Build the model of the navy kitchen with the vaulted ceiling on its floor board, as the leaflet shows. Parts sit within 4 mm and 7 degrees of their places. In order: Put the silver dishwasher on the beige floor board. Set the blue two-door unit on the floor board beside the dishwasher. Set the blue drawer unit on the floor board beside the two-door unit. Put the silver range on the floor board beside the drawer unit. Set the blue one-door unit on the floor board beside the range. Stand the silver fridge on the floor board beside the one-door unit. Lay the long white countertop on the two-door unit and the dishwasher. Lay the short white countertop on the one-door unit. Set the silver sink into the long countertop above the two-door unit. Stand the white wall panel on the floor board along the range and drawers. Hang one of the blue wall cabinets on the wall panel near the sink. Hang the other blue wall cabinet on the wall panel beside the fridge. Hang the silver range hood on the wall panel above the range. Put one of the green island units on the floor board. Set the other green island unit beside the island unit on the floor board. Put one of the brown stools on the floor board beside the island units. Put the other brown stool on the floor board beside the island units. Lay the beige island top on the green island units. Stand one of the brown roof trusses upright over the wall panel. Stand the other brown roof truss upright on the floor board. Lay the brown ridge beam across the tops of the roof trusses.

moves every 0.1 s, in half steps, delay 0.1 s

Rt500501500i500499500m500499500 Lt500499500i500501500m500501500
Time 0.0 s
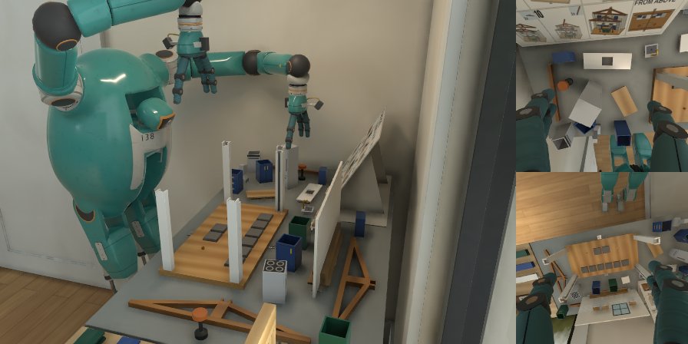C521 R461553523500600500543500590126t500425646i512574647m488574647e398512485 L532605597500600500457500410126t500575645i512426647m488426647e497552663

Rt500509500i500491500m500491500 L500498500t500491500i500509500m500509500
Rt500512500i500488500m500488500 L500496500t500488500i500512500m500512500
Rt500511500i500489500m500489500 L500496500t500489500i500511500m500511500
Rt500508499i500490499m500490499 Lt500492500i500511500m500511500
Rt500507500i500489500m500489500 Lt500493500i500511500m500511500
Rt500506500i500489500m500489500 Lt500494500i500511500m500511500
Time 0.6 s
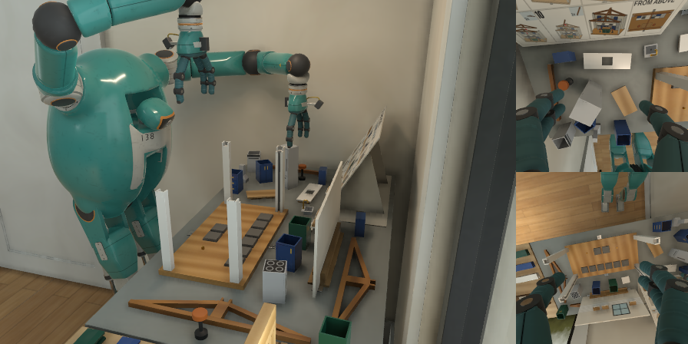C521 R461553523500600500543500590101t500439646i512558647m488558647e398512485 L532605597500600500457500410102t500561646i512442647m488442647e497552663

Rt500506500i500488500m500488500 Lt500494500i500511500m500511500
Rt500507500i500489500m500489500 Lt500494500i500511500m500511500
Rt500508500i500490500m500490500 Lt500493500i500511500m500511500
Rt500508500i500495500m500495500 Lt500492500i500504500m500504500
Rt500509500i500496500m500496500 Lt500491500i500504500m500504500
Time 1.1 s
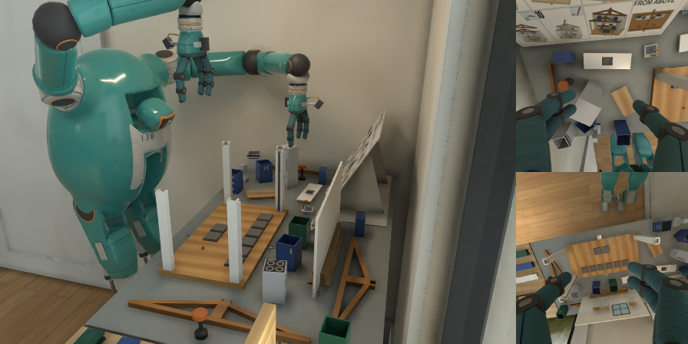C521 R461553523500600500543500590075t500450646i512542647m488542647e398512485 L532605597500600500457500410076t500551646i512458647m488458647e497552663

Rt500509500 Lt500491500 B502497501
Rt500501500i500496500m500496500 Lt500499500i500504500m500504500 B505492503
Rt500512498i500487498m500487498 Lt500489498i500513498m500513498 B507487504
Rt500504499i500497499m500497499 Lt500498500i500502500m500502500 B510482506
Rt500515498i500492499m500492499 Lt500486498i500508499m500508499 B513478507
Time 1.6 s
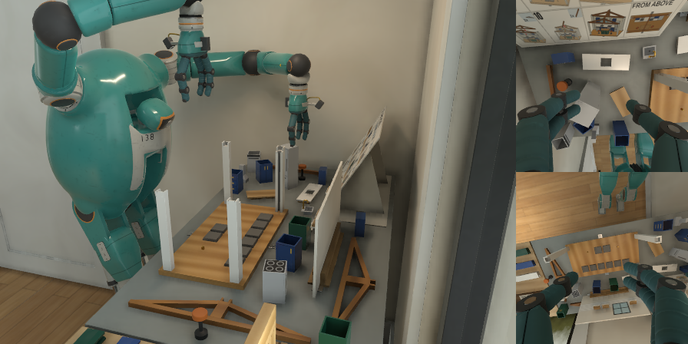C521 R462553519500600500542500591055t500461645i512533646m488533646e400512479 L533605594500600500458500409057t500540645i512466646m488466646e497552658

Rt500497501i500507501m500507501 Lt500501500i500494500m500494500 B516474509
Ri500506501m500506501 Lt500502500i500495500m500495500 B518471510
B519468511
B520465511
B521464511
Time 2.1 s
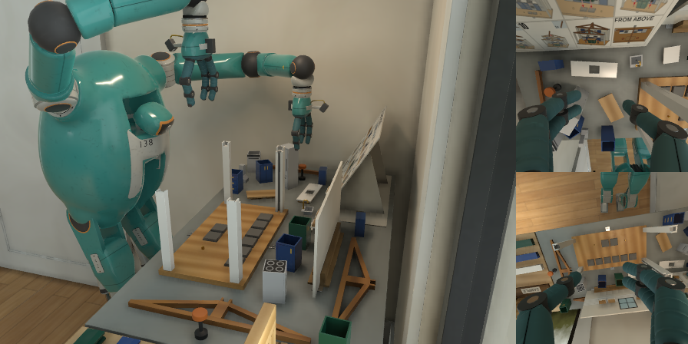C521 R467553504500600500539500592060t500461646i512538647m488538647e407512461 L535605581500600500461500408060t500539645i512462646m488462646e496552644

B522464512
B522464513
B521465512
B520466511
B519468510
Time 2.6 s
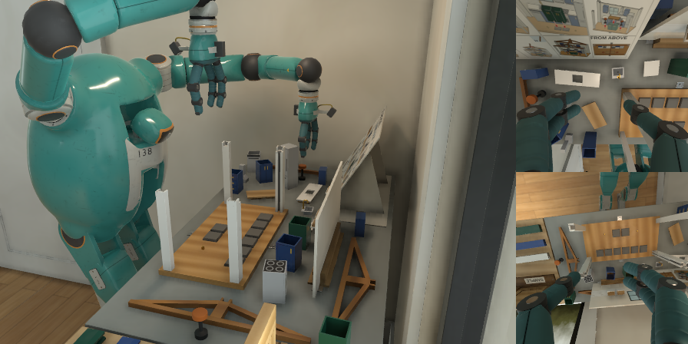C521 R474553485499600500535500594061t500460646i512539647m488539647e416512439 L538605565500600500465500406061t500540645i512461646m488461646e497552626

B518471510
B515474509
B513478507
B510482506
B507488504
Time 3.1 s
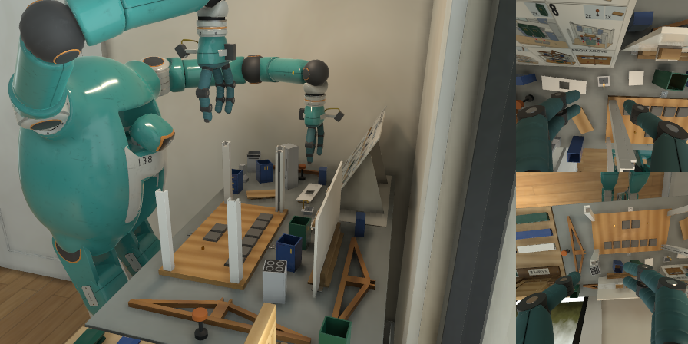C521 R479553471500600500532500595061t500460646i512539647m488539647e422512425 L541605553500600500468500405061t500540645i512461646m488461646e498552614

B505493503
hold
hold
hold
hold
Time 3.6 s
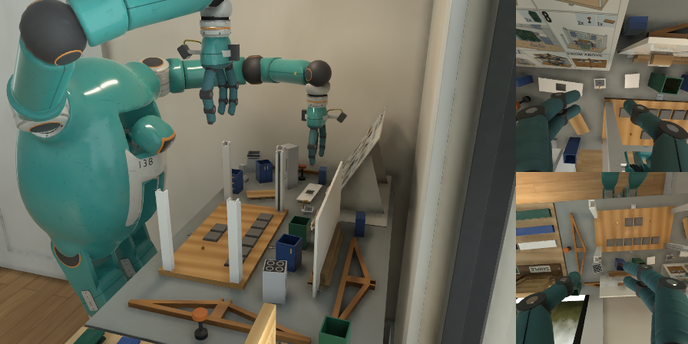C521 R480553469500600500531500595061t500460646i512539647m488539647e423512423 L542605552500600500469500405061t500540645i512461646m488461646e498552612

hold
hold
hold
hold
L490500521500498502500
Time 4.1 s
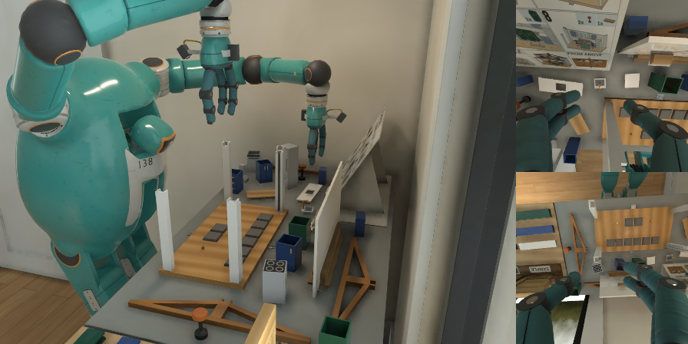C521 R480553469500600500531500595061t500460646i512539647m488539647e423512423 L542605552500600500469500405061t500540645i512461646m488461646e498552612

L479502546502498504500
L469502573503496506500
L459500590503494510500
L451500606503492512500
L451500610503492510500
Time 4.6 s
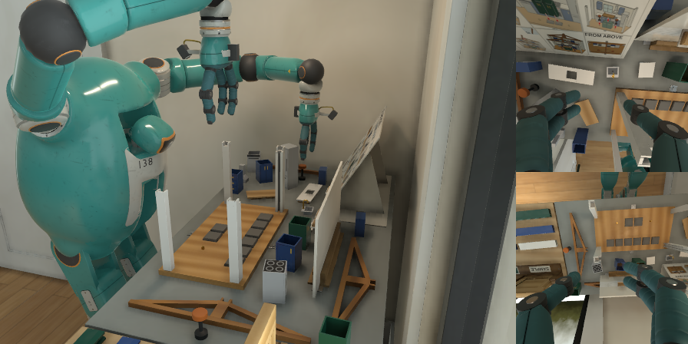C521 R480553469500600500531500595061t500460646i512539647m488539647e423512423 L534605569494600502473500404061t500540645i512461646m488461646e491550631

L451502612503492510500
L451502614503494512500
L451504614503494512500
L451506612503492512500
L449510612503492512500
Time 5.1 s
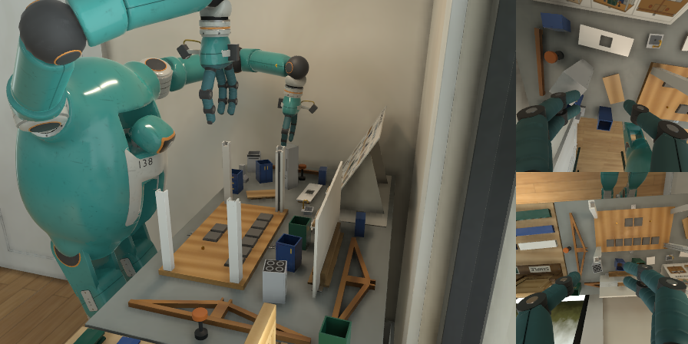C521 R480553469500600500531500595061t500460646i512539647m488539647e423512423 L520606600484599503479500402061t500540645i512461646m488461646e474545652

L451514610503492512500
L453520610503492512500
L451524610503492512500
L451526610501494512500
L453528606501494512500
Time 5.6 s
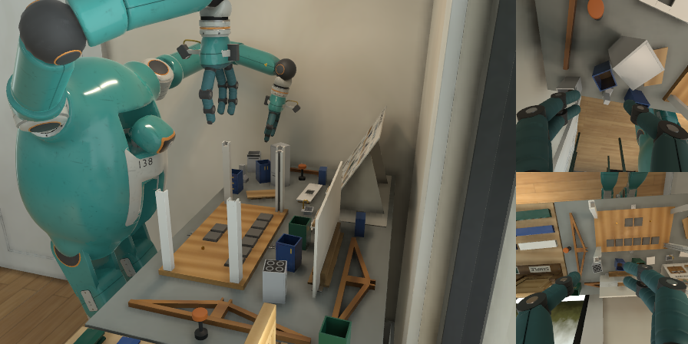C521 R480553469500600500531500595061t500460646i512539647m488539647e423512423 L507611630474596504487500401061t500540645i512461646m488461646e456537663

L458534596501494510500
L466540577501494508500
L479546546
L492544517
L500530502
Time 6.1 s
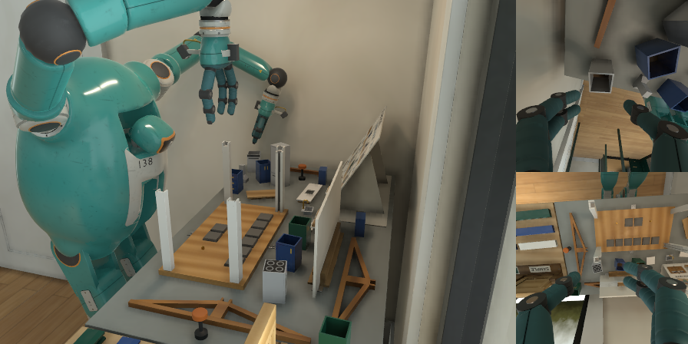C521 R480553469500600500531500595061t500460646i512539647m488539647e423512423 L498621650467594502491499400061t500540645i512461646m488461646e451536665

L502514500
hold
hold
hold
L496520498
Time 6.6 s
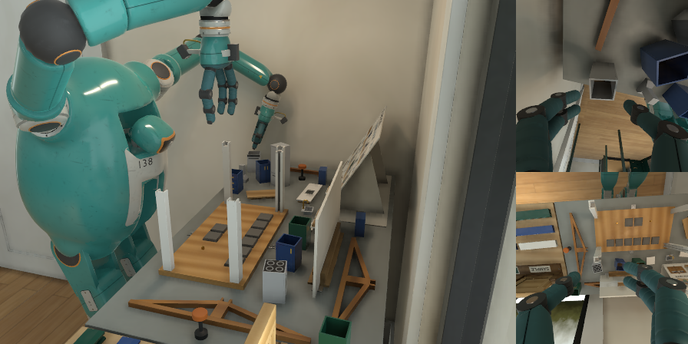C521 R480553469500600500531500595061t500460646i512539647m488539647e423512423 L498624650467594503491500400061t500540645i512461646m488461646e452537665

L494540497
L494550499500502500500
L498546502
L498538500
L498528500
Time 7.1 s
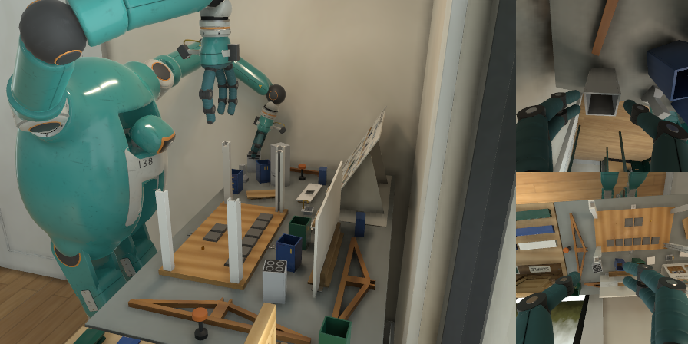C521 R480553469500600500531500595061t500460646i512539647m488539647e423512423 L497635650467594503490500401061t500540645i512461646m488461646e455541665

L500514500
hold
L500500500
hold
Lt500496500i500504500m500504500
Lt500489500i500511500m500511500
Lt500495500i500503500m500503500
Li500502500m500502500
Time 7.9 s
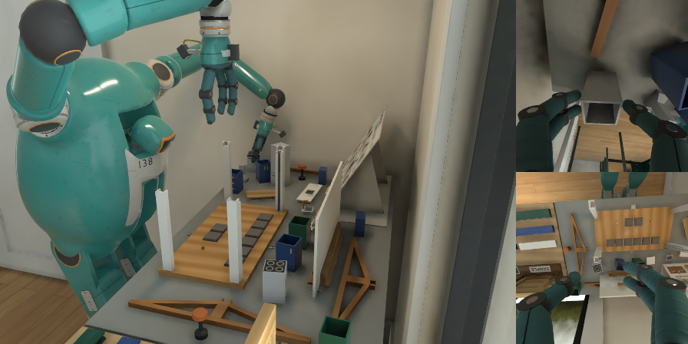C521 R480553469500600500531500595061t500460646i512539647m488539647e423512423 L497637650467594503490500401050t500534645i512467646m488467646e455542665

Lt500499500i500501500m500501500
Lt500492498i500506499m500506499
Lt500497500i500503500m500503500
Lt500499500i500501500m500501500
Lt500494499i500505499m500505499
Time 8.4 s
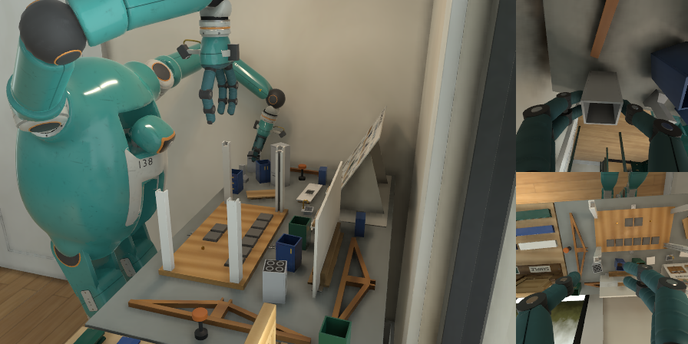C521 R480553469500600500531500595061t500460646i512539647m488539647e423512423 L497637650467594503490500401046t500532645i512468646m488468646e455542665

Lt500486497i500510498m500510498
L500496500t500483495i500513497m500512497
L500476500
L500450498t500484495i500513497m500513497
L501422490500504500500
L502406478500510500500
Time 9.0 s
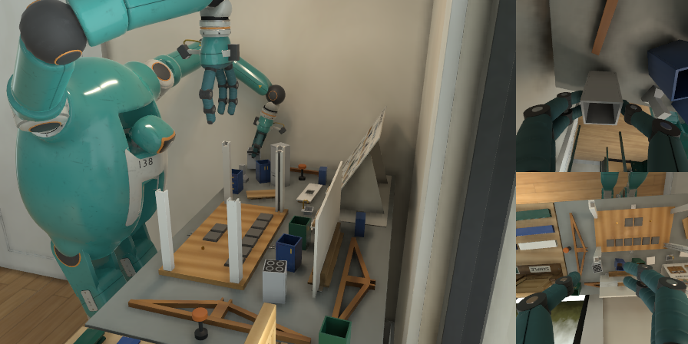C521 R480553469500600500531500595061t500460646i512539647m488539647e423512423 L497630650467594504490500401043t500529645i512469646m488469646e452537665

L505410448500524500500
L506420416500538502500
L508434398500546502500
L509442390500550500500e548514481
L509450390500552500500
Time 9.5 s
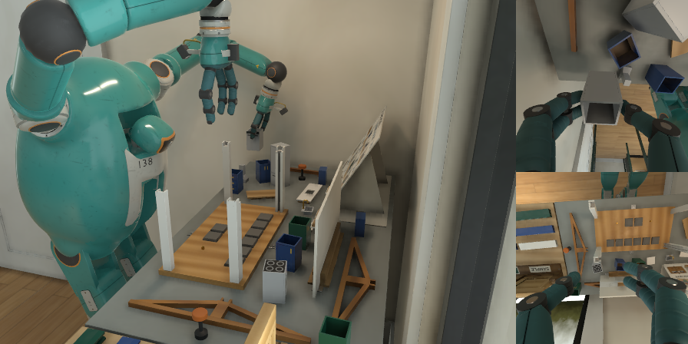C521 R480553469499600500531500595061t500460646i512539647m488539647e423512423 L499608630470594513460500408043t500529645i512469646m488469646e457536662

L507450384500554500500
L507454386500552502500
L507454384500552502500
L507458386500552502500e580496423
L507458386500552500500e571464413
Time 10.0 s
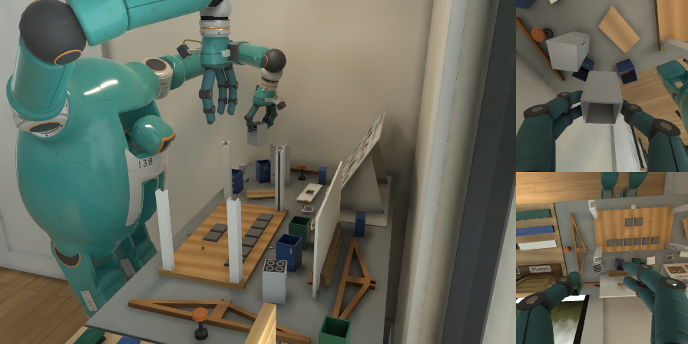C521 R480553469499600500531500595061t500460646i512539647m488539647e423512423 L501595599480594527421500439043t500529645i512469646m488469646e478541647

L507456384498552500500e562446404
L508458382498552502500e552436397
L507458384500552500500e537428393
L507458384500554500500e523422390
L508462382498556500500e515434389
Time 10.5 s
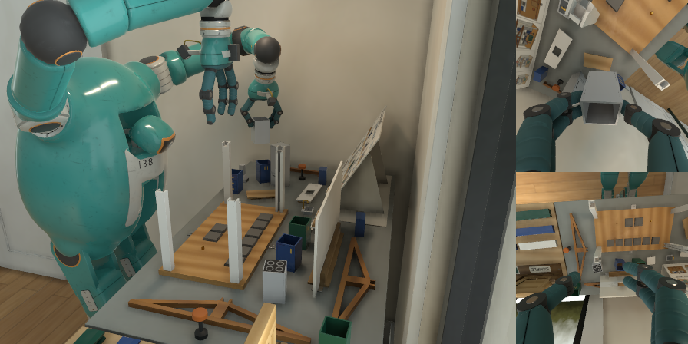C521 R480553469500600500531500595061t500460646i512539647m488539647e423511423 L503583568495594534401500485043t500529645i512469646m488469646e490523618

L507478384498552500500e513458393
L509510392498548500500e510478400
L507550410498542500500e514508417
L501586444498528500500
L500612476498512500500
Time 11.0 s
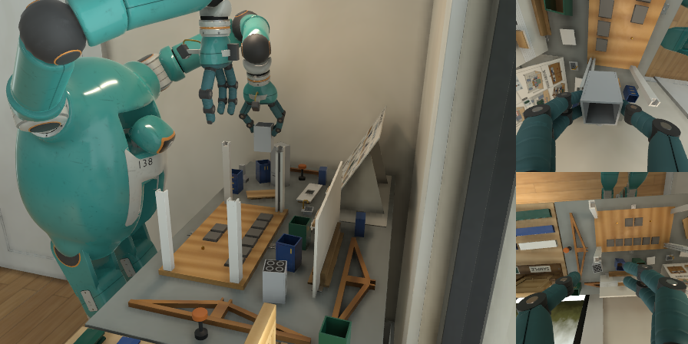C521 R480553469500600500531500595061t500460646i512539647m488539647e423512423 L505586540510594533404500529043t500529645i512469646m488469646e494521594

L499622494498504500500
L498620500
L498610500
L498600500
L500578500
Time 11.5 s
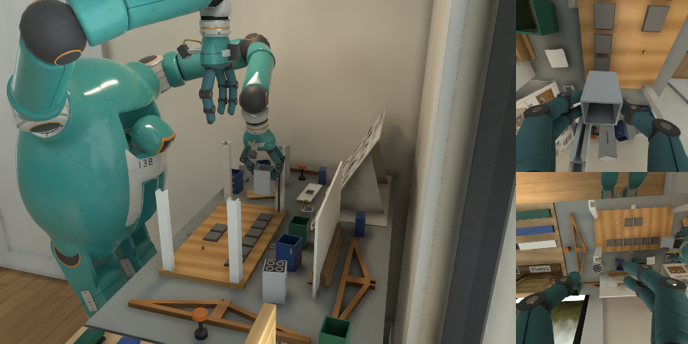C521 R480553469500600500531500595061t500460646i512539647m488539647e423512423 L505618538511594532405500532043t500529645i512469646m488469646e499539589

L500556502
L500534502
L500514500
hold
hold
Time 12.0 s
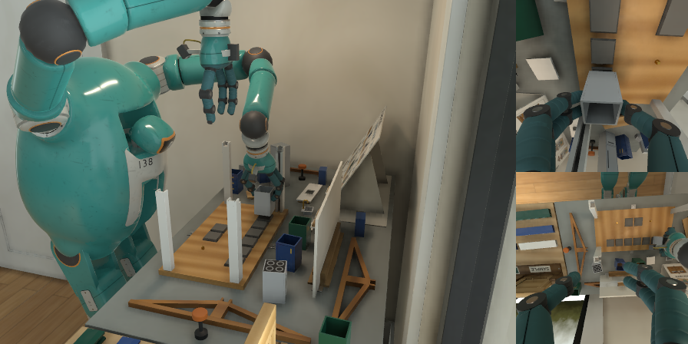C521 R480553469500600500531500595061t500460646i512539647m488539647e423512423 L505629538511594532405501532043t500529645i512469646m488469646e500544588

L500500500
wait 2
L500506498
L498514496
L498516496
L500512498500500498500
L500512500
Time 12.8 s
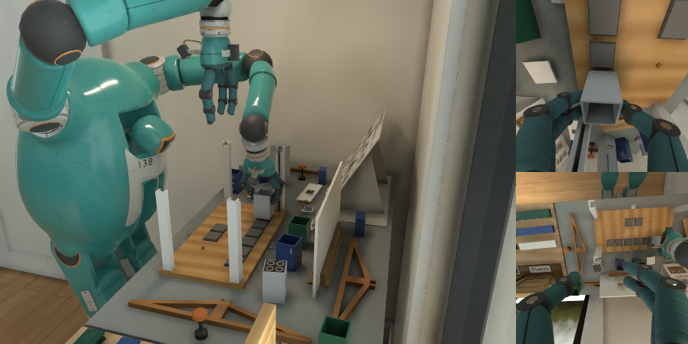C521 R480553469500600500531500595061t500460646i512539647m488539647e423512423 L505631537511594532405501532043t500529645i512469646m488469646e500546587

L500512500
L500512500
L500510500
hold
hold
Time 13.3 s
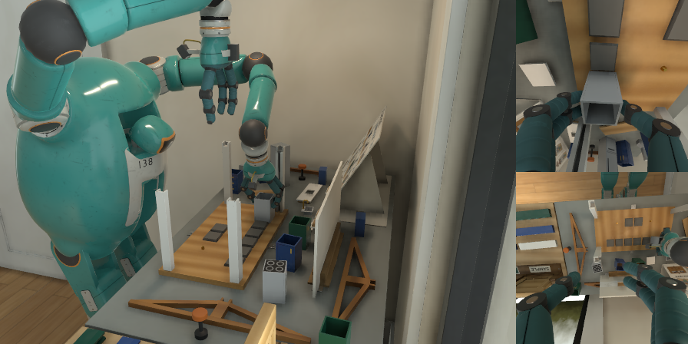C521 R480553469500600500531500595061t500460646i512539647m488539647e423512423 L505634538512594532405501532043t500529645i512469646m488469646e500547587

hold
Lt500492498i500507499m500507499
Lt500500501i500501500m500501500
Lt500501500i500498500m500498500
Lt500502500i500497500m500497500
Lt500503499i500496500m500496500
Lt500508500i500493500m500493500
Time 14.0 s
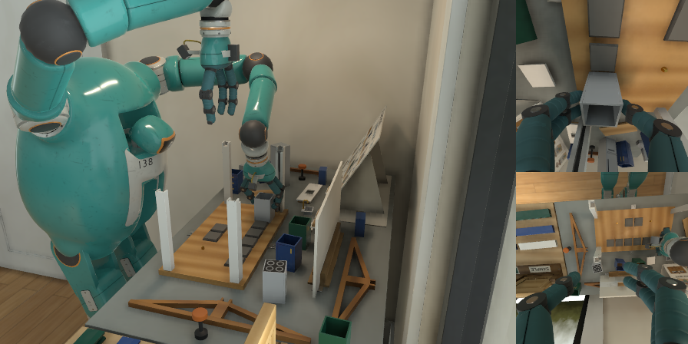C521 R480553469500600500531500595061t500460646i512539647m488539647e423512423 L505634537512594532405501532048t500532645i512467646m488467646e500547587

Lt500508500i500495500m500495500
hold
hold
hold
L500498500
hold
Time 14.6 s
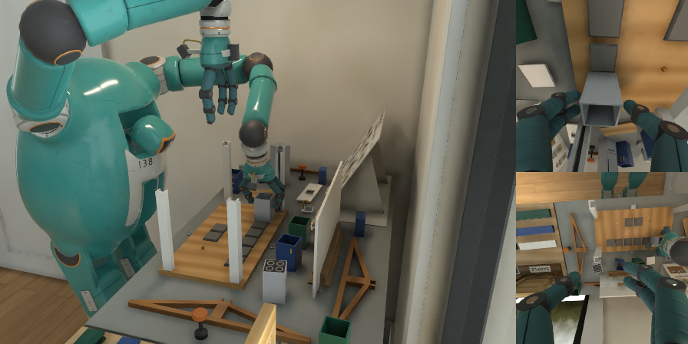C521 R480553469500600500531500595061t500460646i512539647m488539647e423512423 L505634538512594532405501532061t500540645i512462646m488462646e500547587

L500484500
L500462500
L500436500
L500412500
L502396502500498500500
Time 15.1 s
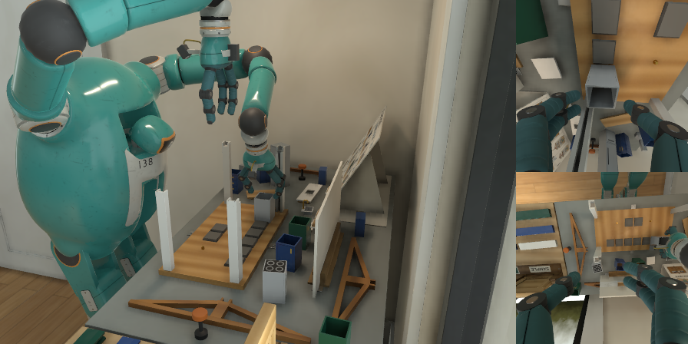C521 R480553469500600500531500595061t500460646i512539647m488539647e423512423 L505621538512594532405502532061t500540645i512462646m488462646e499540589

L502388504500496500500
L500386516500488502500
L503390534498474502500
L504412559494456501500
L504446581492442501500e475470588
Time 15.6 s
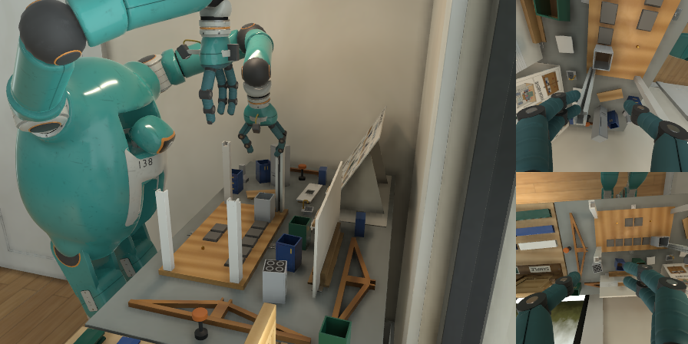C521 R480553469500600500531500595061t500460646i512539647m488539647e423512423 L505592545505595530401502513061t500540645i512462646m488462646e495525601

L503478593492432501500e472484600
L503502595490430499500
L501520595490430497500
L501524597490428495500
L501528597490430495500
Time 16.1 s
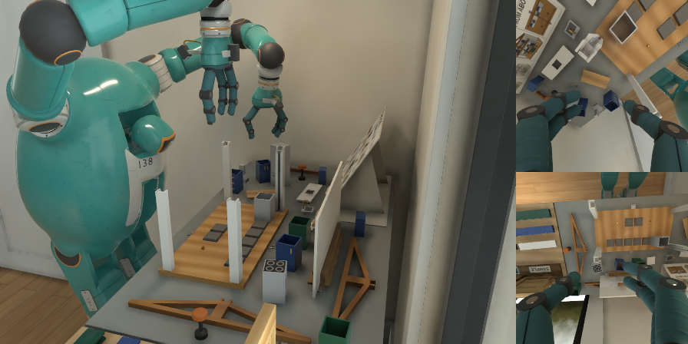C521 R480553469500600500531500595061t500460646i512539647m488539647e423512423 L505592570491598518414501449061t500540645i512462646m488462646e486525630

L503532597493430493500
L501532597493428493500
L501532597495428491500
L501534597495428489500
L501538597497428490500
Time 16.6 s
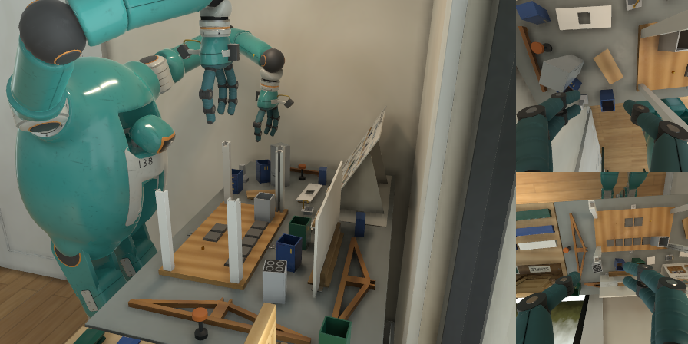C521 R480553469500600500531500595061t500460646i512539647m488539647e423512423 L506601597490599504465500406061t500540645i512462646m488462646e467529653

L501540597499428488500
L501546597499428488500
L500552582501438490500
L500562562501452492500
L500562538501470494500
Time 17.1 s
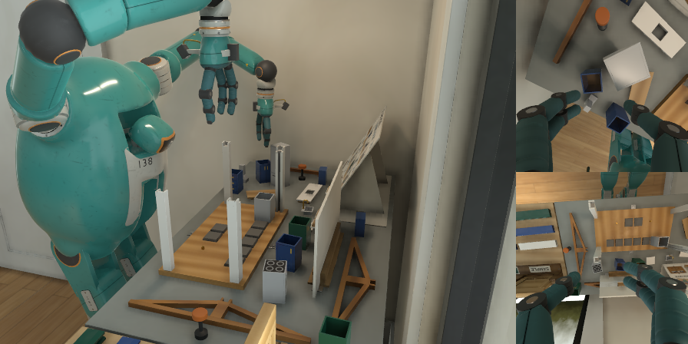C521 R480553469500600500531500595061t500460646i512539647m488539647e423512423 L506615620499600500524500403061t500540645i512462646m488462646e451531664

L500556516
L500540502502498500500
L500520498
hold
L500502500t500500501
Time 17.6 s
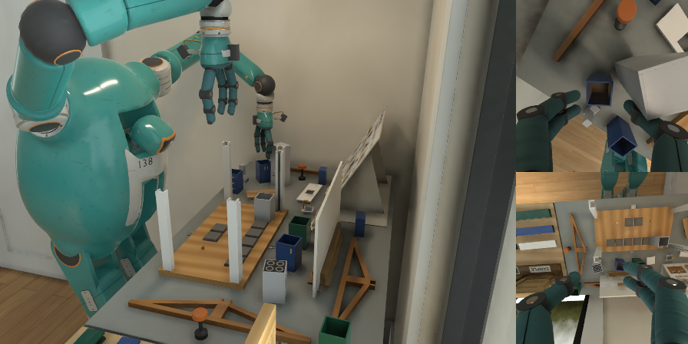C521 R480553469500600500531500595061t500460646i512539647m488539647e423512423 L506624622500600501530501404061t500540645i512462646m488462646e453533663

hold
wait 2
L500518502
L497538506498500498500
L497548508
L500544504
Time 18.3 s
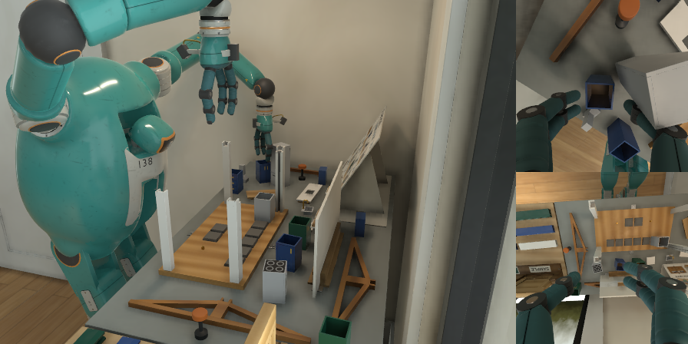C521 R480553469500600500531500595061t500460646i512539647m488539647e423512423 L506630623500600500529500404061t500540646i512462646m488462646e455534663

L500536500e515506491
L500526500t500500499e513500491
L500512500
hold
hold
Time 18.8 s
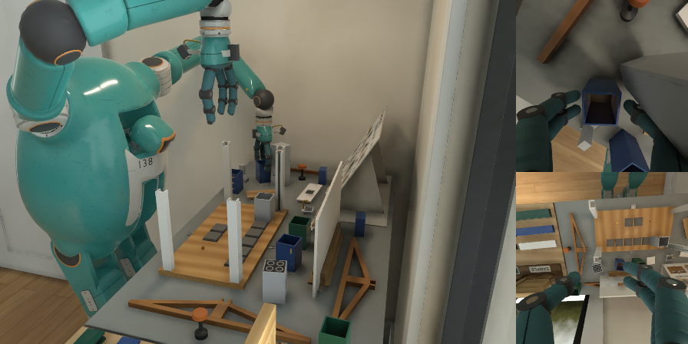C521 R480553469500600500531500595061t500460646i512539647m488539647e423512423 L506637623501600500529500404061t500540645i512462646m488462646e458535662

hold
Lt500496500i500504500m500504500
Lt500489500i500511500m500511500
Lt500496500i500503500m500503500
Lt500490498i500507499m500507499
Lt500484497i500512498m500512498
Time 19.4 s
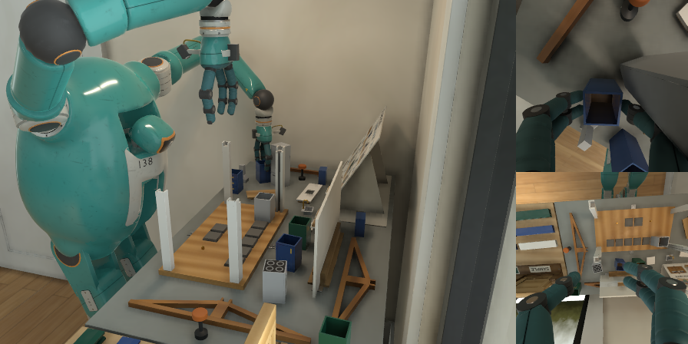C521 R480553469500600500531500595061t500460646i512539647m488539647e423512423 L506637623501600500529500404048t500533645i512468646m488468646e458535662

Lt500483497i500513498m500513498
L500496500t500485497i500513498m500513498
L500476500t500485496i500513497m500513497
L502452500
L500426498i500513497
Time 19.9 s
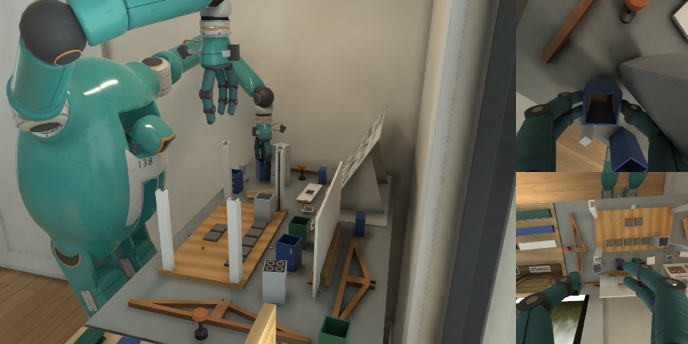C521 R480553469500600500531500595061t500460646i512539647m488539647e423512423 L506631624501600500529500404043t500530645i512470646m488470646e455534663

L501406492500506500500
L499400468500522500500
L498406440500538500500
L496418419502550500500
L497428409502558502500
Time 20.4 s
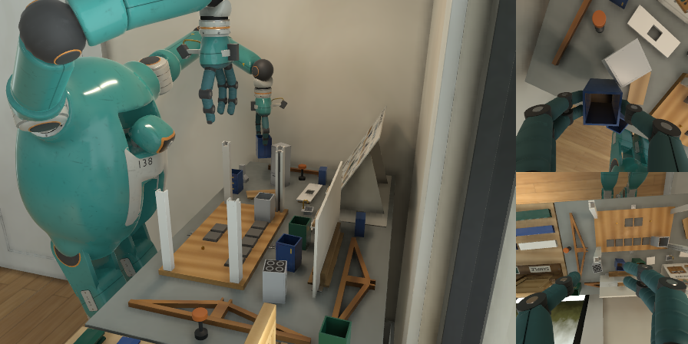C521 R480553469500600500531500595061t500460646i512539647m488539647e423512423 L505606612501600500505500400043t500530645i512470646m488470646e452530663

L496434401500564502500
L496440397498566502500e562480458
L494444397500568502500e563474448
L496446395500568500500
L496448393500568500500
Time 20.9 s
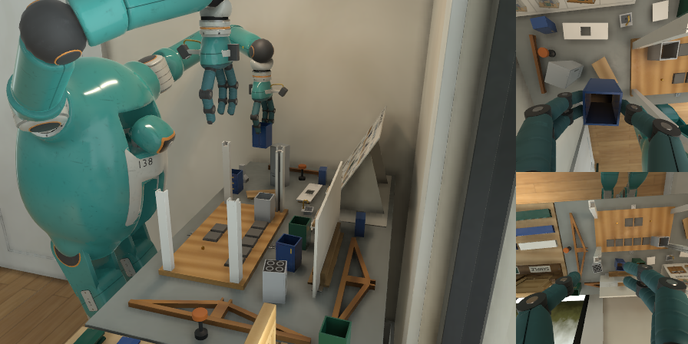C521 R480553469500600500531500595061t500460646i512539647m488539647e423512423 L504590584501600500445501417043t500530645i512470646m488470646e469525650

L496452393500568502500
L495458391500570502500
L495464387498572500500e555478409
L495486387498572500500e552486405
L495510387500572500500e552502401
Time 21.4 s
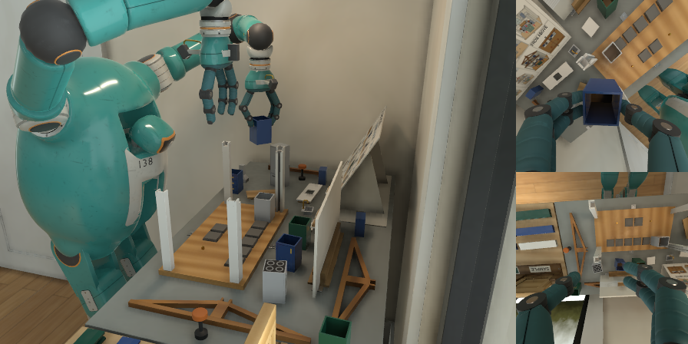C521 R480553469500600500531500595061t500460646i512539647m488539647e423512423 L502580553500600500405500469043t500530645i512470646m488470646e485520626

L494542397500566500500e550520404
L495566405498560500500e543532414
L496584419498552500500e536544421
L497592431498546500500e529550430
L497602451498532500500e523556448
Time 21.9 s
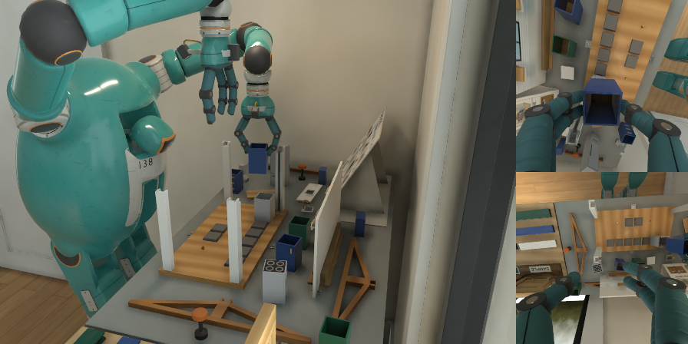C521 R480553469500600500531500595061t500460646i512539647m488539647e423512423 L501598529500600501403500523043t500530645i512470646m488470646e496529602

L497612470498520500500e520560464
L499604486
L498592498
L500572502
L500552502
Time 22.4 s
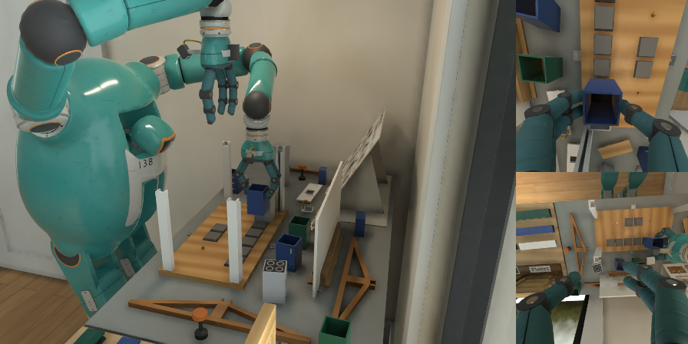C521 R480553469500600500531500595061t500460646i512539647m488539647e423512423 L500624525501600500405500531043t500530645i512470646m488470646e500543596

L500530500500500500500
L500514500
hold
hold
hold
hold
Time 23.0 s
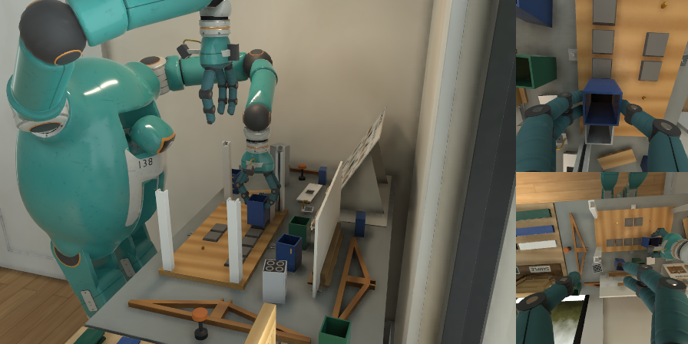C521 R480553469500600500531500595061t500460646i512539647m488539647e423512423 L500628525501600501405500531043t500530645i512470646m488470646e500546595

hold
L503506506498500500500
L507510513
L505512511
L502510504
L500512500
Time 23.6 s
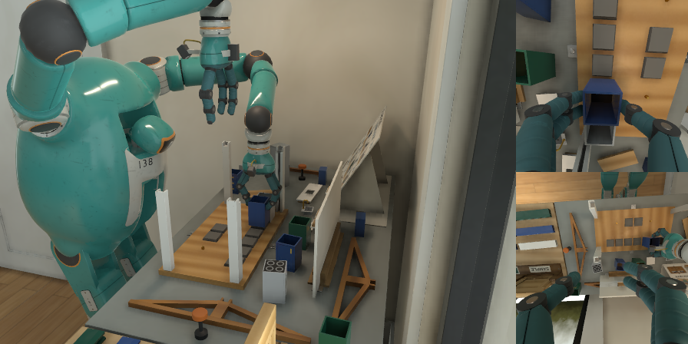C521 R480553469500600500531500595061t500460646i512539647m488539647e423512423 L501631526501600500405501531043t500530645i512470646m488470646e500547597

L500512500
L500512500
L500510500
hold
hold
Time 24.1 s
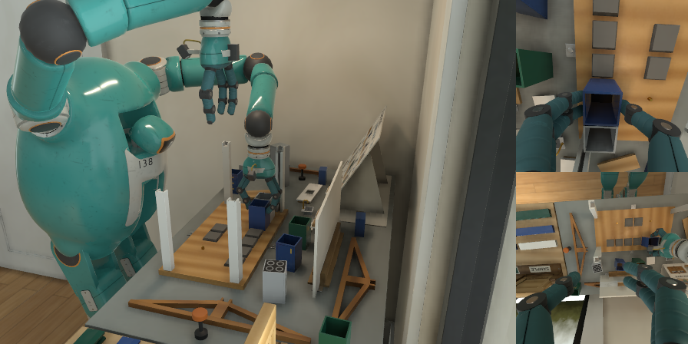C521 R480553469500600500531500595061t500460646i512539647m488539647e423512423 L502633526501600500405501531043t500530645i512470646m488470646e500549597

Lt500488497i500510498m500510498
Lt500496499i500503499m500503499
Lt500501500i500499500m500499500
Lt500502500i500498500m500498500
Lt500503500i500497500m500497500
Lt500504500i500496500m500496500
Lt500508500i500493500m500493500
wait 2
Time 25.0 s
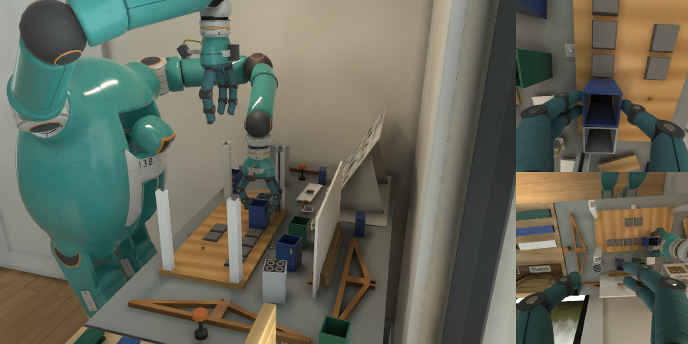C521 R480553469500600500531500595061t500460646i512539647m488539647e423512423 L501633526501600500405501531056t500537645i512464646m488464646e500549597

hold
hold
L500498500
L500492500
L500474500
L500450500
